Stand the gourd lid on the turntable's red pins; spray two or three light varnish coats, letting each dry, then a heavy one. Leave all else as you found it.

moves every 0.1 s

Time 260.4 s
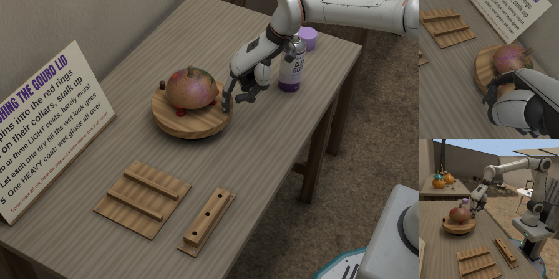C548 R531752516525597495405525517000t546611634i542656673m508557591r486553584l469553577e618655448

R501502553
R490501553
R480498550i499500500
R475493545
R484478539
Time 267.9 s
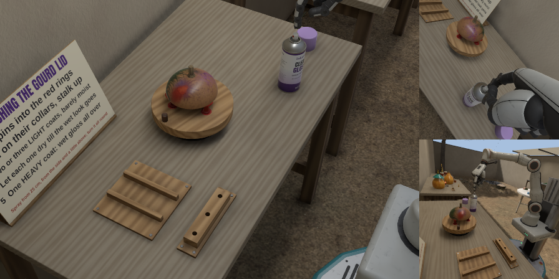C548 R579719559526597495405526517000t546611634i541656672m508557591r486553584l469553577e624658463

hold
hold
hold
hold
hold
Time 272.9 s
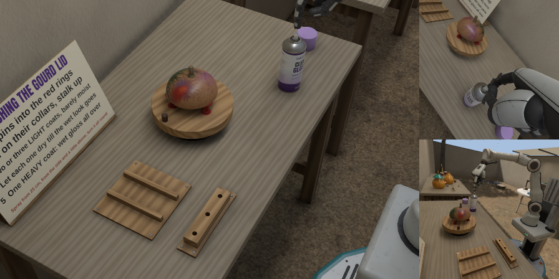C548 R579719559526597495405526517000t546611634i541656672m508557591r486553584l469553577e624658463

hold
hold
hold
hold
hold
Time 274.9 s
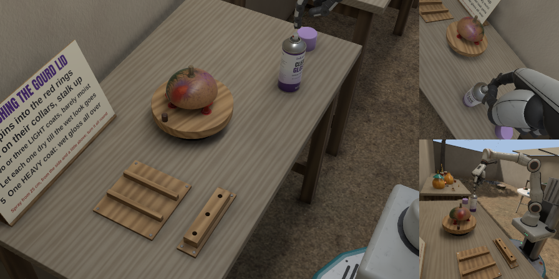C548 R579719559526597495405526517000t546611634i541656672m508557591r486553584l469553577e624658463

hold
hold
hold
hold
hold
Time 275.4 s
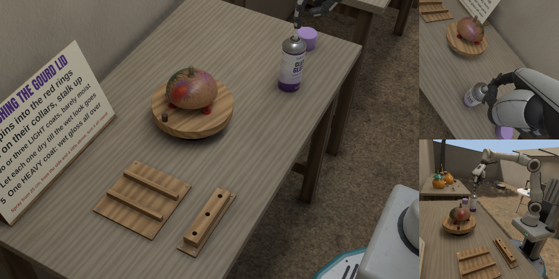C548 R579719559526597495405526517000t546611634i541656672m508557591r486553584l469553577e624658463

hold
hold
hold
hold
hold
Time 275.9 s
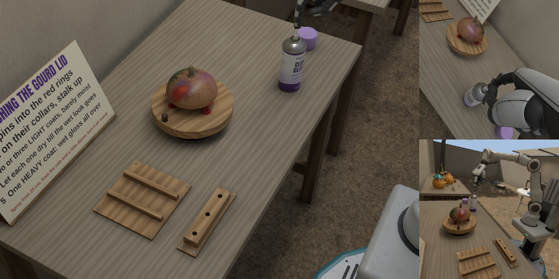C548 R579719559526597495405526517000t546611634i541656672m508557591r486553584l469553577e624658463

hold
hold
hold
hold
hold
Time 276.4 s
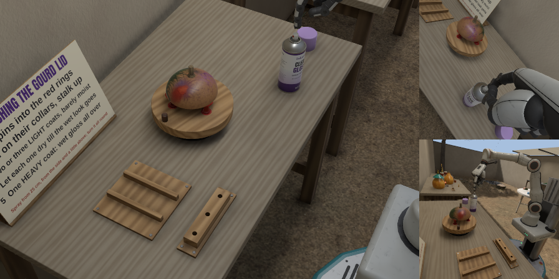C548 R579719559526597495405526517000t546611634i541656672m508557591r486553584l469553577e624658463

hold
hold
hold
hold
hold
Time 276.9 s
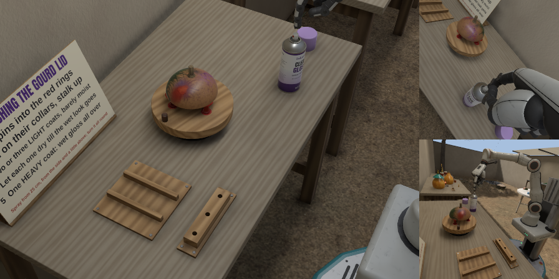C548 R579719559526597495405526517000t546611634i541656672m508557591r486553584l469553577e624658463

hold
hold
hold
hold
hold
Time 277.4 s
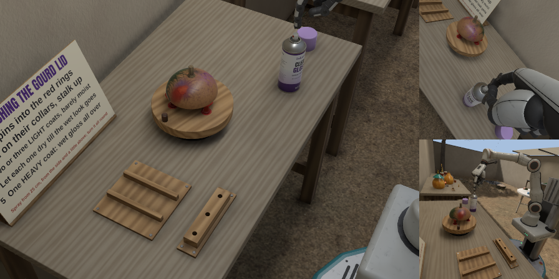C548 R579719559526597495405526517000t546611634i541656672m508557591r486553584l469553577e624658463

hold
hold
hold
hold
hold
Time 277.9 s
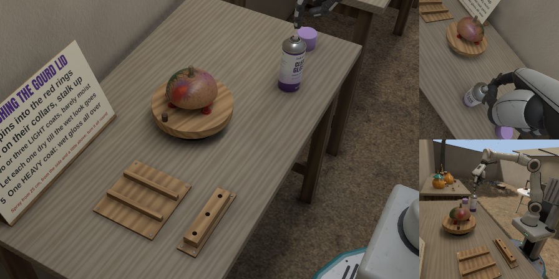C548 R579719559526597495405526517000t546611634i541656672m508557591r486553584l469553577e624658463

hold
hold
hold
hold
hold
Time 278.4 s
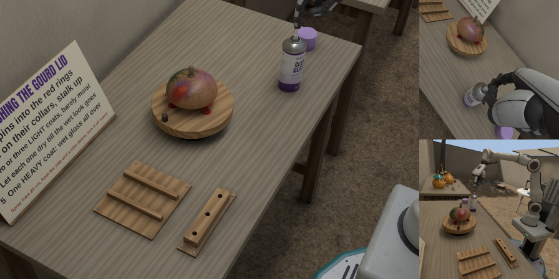C548 R579719559526597495405526517000t546611634i541656672m508557591r486553584l469553577e624658463

hold
hold
hold
hold
hold
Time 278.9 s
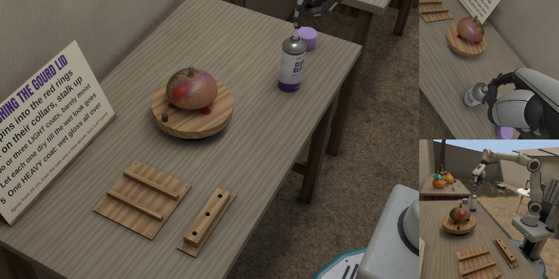C548 R579719559526597495405526517000t546611634i541656672m508557591r486553584l469553577e624658463

hold
hold
hold
hold
hold
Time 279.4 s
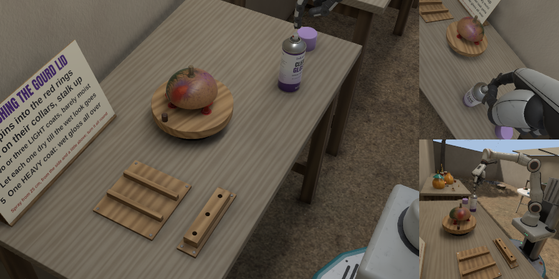C548 R579719559526597495405526517000t546611634i541656672m508557591r486553584l469553577e624658463

hold
hold
hold
hold
hold
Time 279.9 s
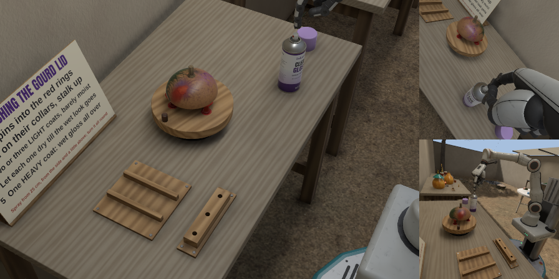C548 R579719559526597495405526517000t546611634i541656672m508557591r486553584l469553577e624658463

hold
hold
hold
hold
hold
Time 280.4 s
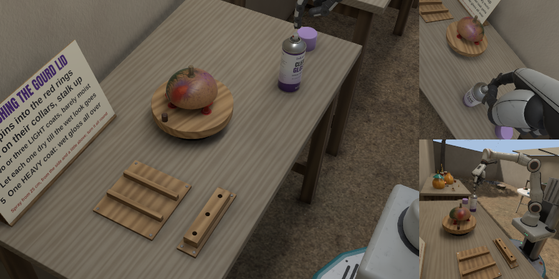C548 R579719559526597495405526517000t546611634i541656672m508557591r486553584l469553577e624658463

hold
hold
hold
hold
hold
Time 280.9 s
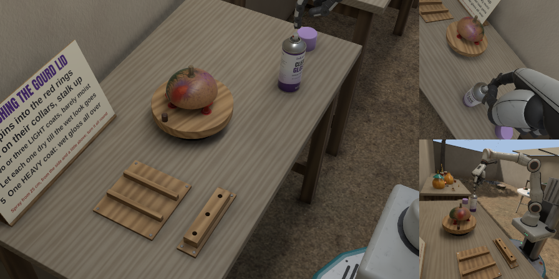C548 R579719559526597495405526517000t546611634i541656672m508557591r486553584l469553577e624658463

hold
hold
hold
hold
hold
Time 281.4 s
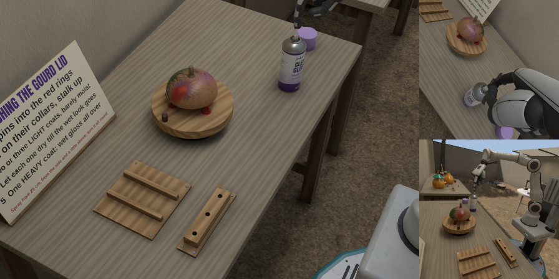C548 R579719559526597495405526517000t546611634i541656672m508557591r486553584l469553577e624658463

hold
hold
hold
hold
hold
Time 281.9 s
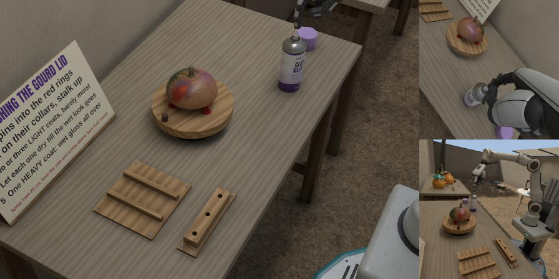C548 R579719559526597495405526517000t546611634i541656672m508557591r486553584l469553577e624658463

hold
hold
hold
hold
hold
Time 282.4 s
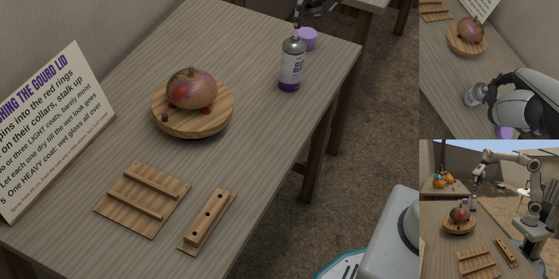C548 R579719559526597495405526517000t546611634i541656672m508557591r486553584l469553577e624658463

hold
hold
hold
hold
hold
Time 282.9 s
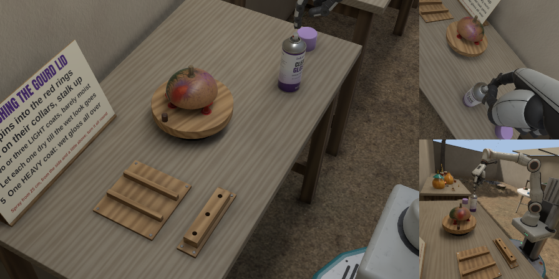C548 R579719559526597495405526517000t546611634i541656672m508557591r486553584l469553577e624658463

hold
hold
hold
hold
hold
